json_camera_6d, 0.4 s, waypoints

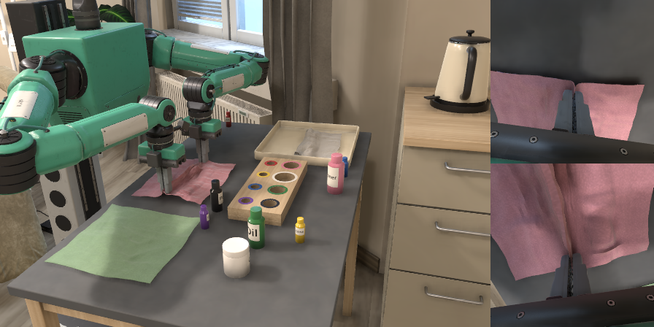R -207 63 1167, 4 91 41, 92 13 -37, 3. L -126 -17 1341, 2 91 40, 92 14 -37, 2. Base. Camera 1355, -4 -91 -41
{"right": {"position": [-0.207, 0.063, 1.167], "rotation": [0.389, -0.394, 0.833, 0.920, 0.130, -0.369], "gripper": 0.003}, "left": {"position": [-0.126, -0.017, 1.341], "rotation": [0.393, -0.381, 0.837, 0.919, 0.139, -0.369], "gripper": 0.002}, "base": [0.000, 0.000, 0.000]}

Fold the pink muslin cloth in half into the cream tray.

{"right": {"position": [-0.207, 0.036, 1.155], "rotation": [0.393, -0.389, 0.833, 0.919, 0.135, -0.371], "gripper": 0.005}, "left": {"position": [-0.127, -0.043, 1.329], "rotation": [0.386, -0.386, 0.838, 0.922, 0.136, -0.362], "gripper": 0.002}, "base": [0.000, 0.000, 0.000]}
